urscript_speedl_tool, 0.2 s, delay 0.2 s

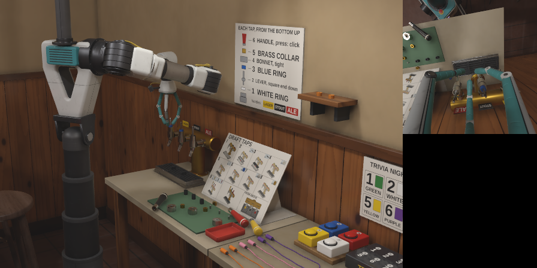R -154 587 2463, 1 100 3, 12 -3 99, 28, tips 0 -20 200, 18 10 200, -18 10 200. Base. Camera 882, 0 25 97, 100 0 0

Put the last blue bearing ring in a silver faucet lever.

speedl(in_tool([-0.053, -0.170, 0.158, -0.03, 0.01, 0.20]), a=5)
rq_move(215)
set_thumb([0.000, 0.000, 0.000])
set_index([0.000, 0.000, 0.000])
set_middle([0.000, 0.000, 0.000])
set_base([0.000, 0.000, 0.00])
